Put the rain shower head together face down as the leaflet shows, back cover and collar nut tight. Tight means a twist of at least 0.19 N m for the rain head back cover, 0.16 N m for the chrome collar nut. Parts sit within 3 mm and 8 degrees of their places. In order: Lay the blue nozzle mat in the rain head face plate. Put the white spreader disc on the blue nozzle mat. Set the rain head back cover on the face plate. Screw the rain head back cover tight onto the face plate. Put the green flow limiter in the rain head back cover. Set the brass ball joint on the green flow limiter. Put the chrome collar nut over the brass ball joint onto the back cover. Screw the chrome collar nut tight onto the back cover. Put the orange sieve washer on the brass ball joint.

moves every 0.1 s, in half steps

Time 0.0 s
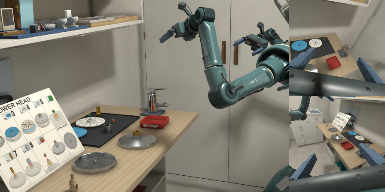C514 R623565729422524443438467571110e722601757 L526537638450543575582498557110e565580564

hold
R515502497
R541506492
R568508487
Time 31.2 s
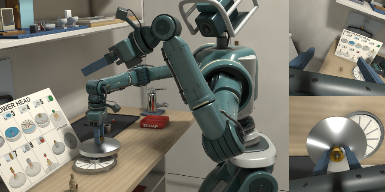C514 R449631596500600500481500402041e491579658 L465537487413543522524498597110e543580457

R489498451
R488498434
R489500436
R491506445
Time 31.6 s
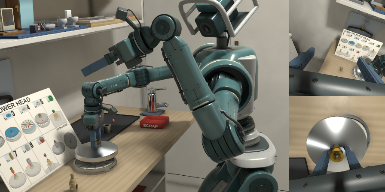C514 R447631586500600500481501402041e490578645 L465537487413544522524498597110e543580457

R493512462
R496518480
R500520494
R500522500
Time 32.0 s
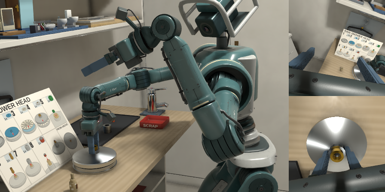C514 R446634579500600500481500402041e490579639 L465537487413544522524498597110e543580457

R500520500
R500512500
hold
hold
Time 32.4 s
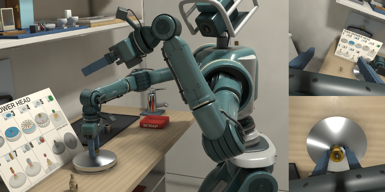C514 R446637579500600500481500402041e491580639 L465537487413543522524498597110e543580457

R500504500500528500500
R500504500500560500500
R500504500500590500500
R500504500497608500500
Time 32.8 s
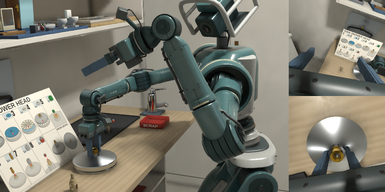C514 R446637579500600501445501416041e491581638 L465537487413543522524498597110e543580457

R500504500497616500500
R500504500497618500500e503516500
R500504500499618502500
R500504500500616500500
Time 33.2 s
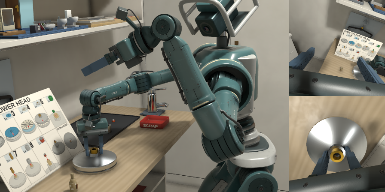C514 R446637579500600500401500486041e491583638 L465537487413543522524498597110e543580457

R500504500498618499500
R500504500497618500500
R500504500498618499500
R500502500498618499500
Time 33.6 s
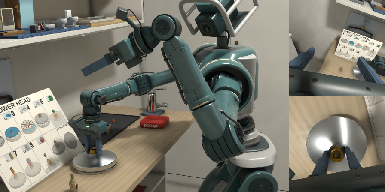C514 R446638579500600500425500566041e492585638 L465537487413543522524498597110e543580457

R500502500498618499500e505518497
R500502500497618500500
R500502500497616500500
R500502500497616500500
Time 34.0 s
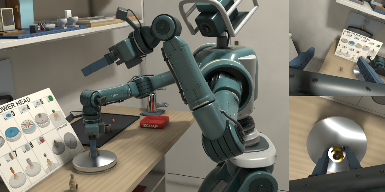C514 R446638579499600501492499600041e492588637 L465537487413544522524498597110e543580457

R501502498496616499500
R501502498497618500500
R500502500497616500500
R498502499497616500500
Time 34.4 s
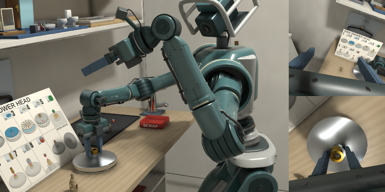C514 R446638579500600501571500571041e493590636 L465537487413544522524498597110e543580457

R498502499497616500500e508520491
R498502499497612500500
R498502499499598502500
R498500499500576500500
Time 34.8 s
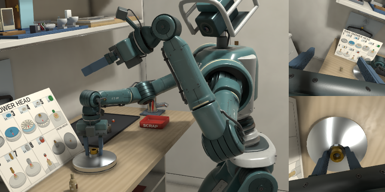C514 R446638579500600500599500488041e495594634 L465537487413543522524498597110e543580457

R498500499500542500500
R500500500499514502500
hold
R500500500500500500500
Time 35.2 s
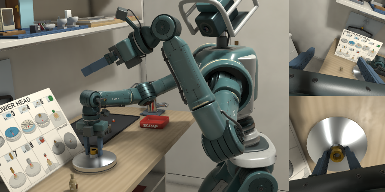C514 R446638579500600500595500469041e495594634 L465537487413544522524498597110e543580457

hold
hold
R500502500500500500512
hold
hold
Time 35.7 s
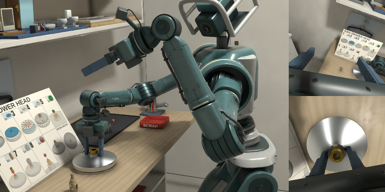C514 R446638579500600500595500469053e495594634 L465537487413543522524498597110e543580457

hold
R500498500500496500500
R500496500500472500500
R500494500500444500500
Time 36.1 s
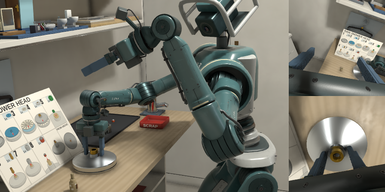C514 R446638579500600500597500477053e495594634 L465537487413543522524498597110e543580457

R500494500502418501500
R500498500502400501500
R500500500502390501500
R500500500501388498500
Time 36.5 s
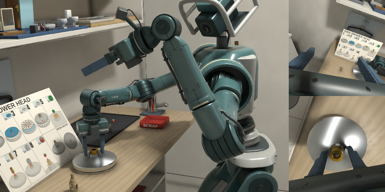C514 R446637579500600500589500545053e494591636 L465537487413543522524498597110e543580457

R500500500501390498500
R500500500502390501500e497494503
R500500500502388501500
R500502500500388500500
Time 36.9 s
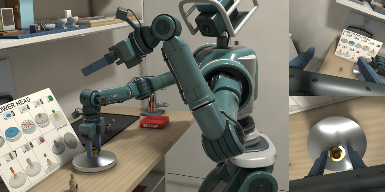C514 R446637579500600500528500596053e493588637 L465537487413543522524498597110e543580457

R500500500500388500500
R500500500502388501500
R500498500502388501500
R500500500500388500500
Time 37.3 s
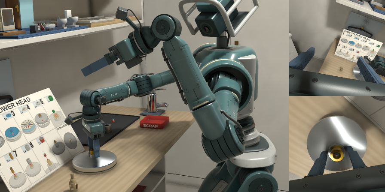C514 R446637579500600500448500586053e492586638 L465537487413543522524498597110e543580457

R500500500500390500500
R500500500502390501500
R500502500502388501500e499496502
R500502500501388498500
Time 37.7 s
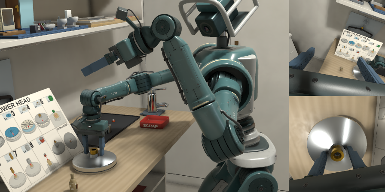C514 R446637579499600500405499531053e491584638 L465537487413543522524498597110e543580457

R500502500501388498500
R500502500500392500500
R500502500502408501500
R500502500502428501460
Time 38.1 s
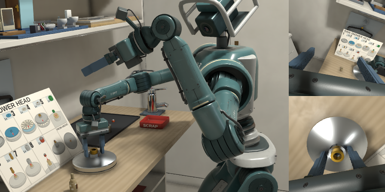C514 R446638579500600500415500447053e491582639 L465537487413543522524498597110e543580457

R500500500500458500460
R500500500500486500460
R500500500500498500490
R500500500500504500490
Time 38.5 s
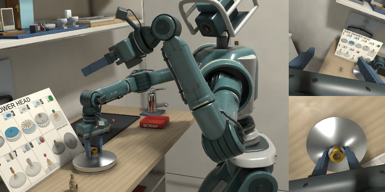C514 R446638579500600500427500432041e491582639 L465537487413543522524498597110e543580457

R500502500500528500490
R500502500498558499500
R500504500498586499500
R502504501498604499500e503518497
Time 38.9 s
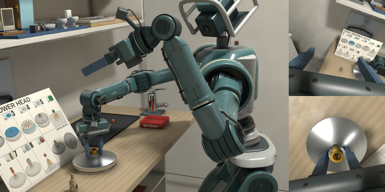C514 R446638579500600500406500465041e491582638 L465537487413543522524498597110e543580457

R502504501500612500500
R502502501498614499500
R500502500498614499500
R500502500498612499500
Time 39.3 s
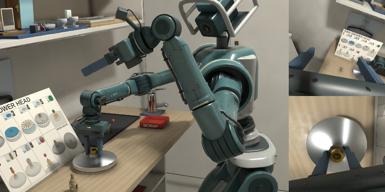C514 R445638579500600500411500546041e492585638 L465537487413543522524498597110e543580457

R500502500498612499500
R500502500498614499500
R500502500498614499500
R501502498497614500500
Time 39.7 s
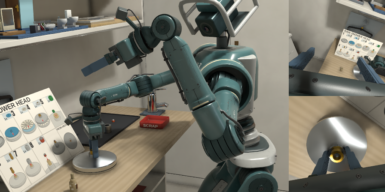C514 R445638579500600501475499597041e492586637 L465537487413543522524498597110e543580457

R501502498497614500500e507520498
R501502498496614499500
R501502498496614499500
R501502498497612500500
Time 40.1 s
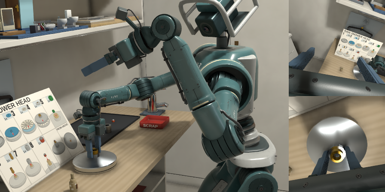C514 R446639579500600501556499583041e493590636 L465537487413544522524498597110e543580457

R500502497497612500500
R498502499497614500500
R498502499497614500500
R498502499499610502500
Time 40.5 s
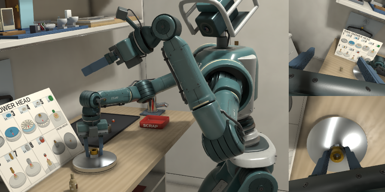C514 R446639579501600500597499524041e494592635 L465537487413543522524498597110e543580457

R498500499499594502500
R498500499499574502500
R498500499499542502500e505512494
hold
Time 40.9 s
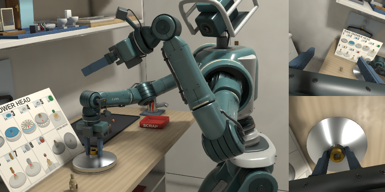C514 R446639579500600500592500462041e495595634 L465537487413543522524498597110e543580457

R498500499500502500500
hold
hold
R500500500500500500512
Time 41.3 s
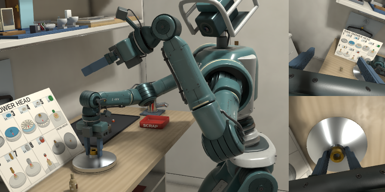C514 R446639579500600500591500460041e495595634 L465537487413543522524498597110e543580457

hold
hold
hold
R500500500500494500500
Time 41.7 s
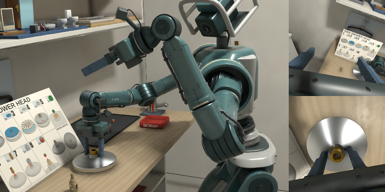C514 R446639579500600500591500460053e495595634 L465537487413543522524498597110e543580457

R500498500500472500500
R500494500502444501500
R500494500502416501500
R500498500500396500500
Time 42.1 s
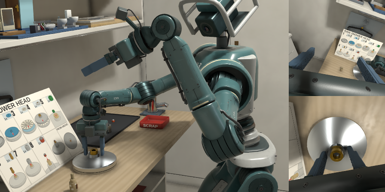C514 R446638579500600500600500497053e494593635 L465537487413543522524498597110e543580457

R500500500500388500500
R500500500502386501500
R500500500502386501500
R500500500501386498500
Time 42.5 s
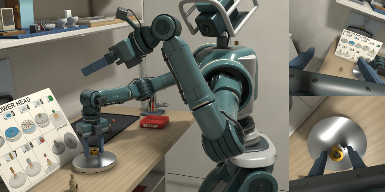C514 R446638579500600500569500572053e493590637 L465537487413543522524498597110e543580457

R500500500501386498500
R501500498502386501500e497494503
R500502500502386501500
R500500500500386500500
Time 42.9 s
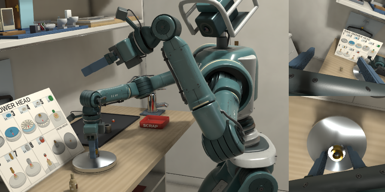C514 R446638579500600500493500600053e492587637 L465537487413544522524498597110e543580457

R500498500500386500500
R502500501500386500500
R500502500502386501500
R500502500502386501500
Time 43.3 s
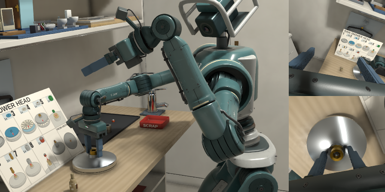C514 R446638579500600500421500561053e492585638 L465537487413543522524498597110e543580457

R500502500500386500500
R499502502500386500500
R500502500502386501500e500500500
R500504500502390501500
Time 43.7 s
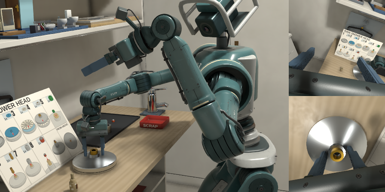C514 R446638579500600500402500481053e491583639 L465537487413543522524498597110e543580457

R501504498501404498500
R499502502501426498460
R500500500500458500460
R500500500500486500460
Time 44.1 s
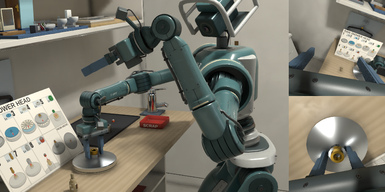C514 R446639579500600500426500433044e491583638 L465537487413543522524498597110e543580457

R500500500500498500460
R500500500500500500490
R500500500500500500490
R500500500500506500490
R500502500500528500500
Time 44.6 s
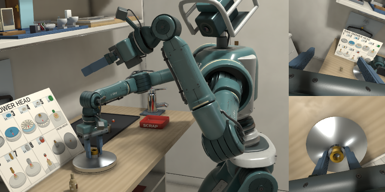C514 R446639579500600500425500433040e491582638 L465537487413543522524498597110e543580457

R500504500500556500500
R500504500500584500500
R500504500500602500500
R500504500498610499500
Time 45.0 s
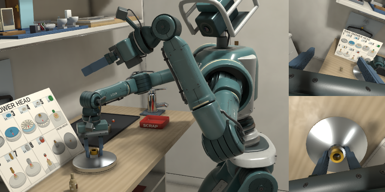C514 R446639579500600500401500484040e491583638 L465537487413543522524498597110e543580457

R500504500497612500500
R500504500497612500500
R500504500500612500500e505516497
R500504500500612500500
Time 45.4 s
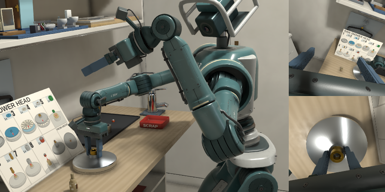C514 R446639579500600500415500553040e492585638 L465537487413543522524498597110e543580457

R500504500498612499500
R500504500497612500500
R500504500497612500500
R500504500498614499500
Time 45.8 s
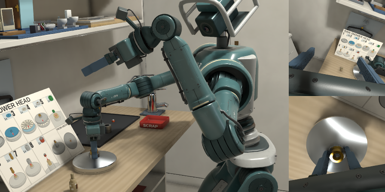C514 R446639579500600501492499600040e492588637 L465537487413543522524498597110e543580457

R500504500498614499500
R500506500496612499500e505520497
R500508500496612499500
R500508500497612500500
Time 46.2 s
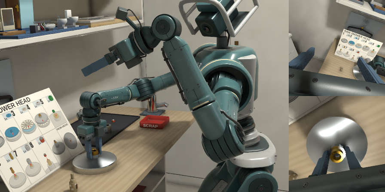C514 R446639579500600501568499573041e493590636 L465537487413543522524498597110e543580457

R500510500497612500500
R500512500497602500500
R498512499497592500500
R498512499499580502500
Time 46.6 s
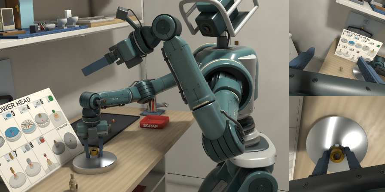C514 R446640579501600500600499509041e494592635 L465537487413543522524498597110e543580457

R498514499499570502500
R500514500499562502500
R499516502500556500500
R499516502500536500500
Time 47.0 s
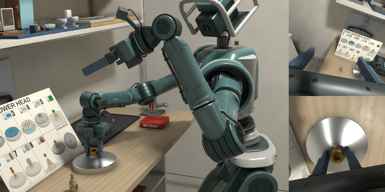C514 R446640579501600500594499466041e495594634 L465537487413543522524498597110e543580457

hold
hold
R499508502e504510498
R499502502502504501512
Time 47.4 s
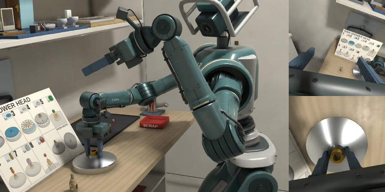C514 R446640579501600499592499461041e495595634 L465537487413543522524498597110e543580457

R499502502502504501500
hold
hold
hold
hold
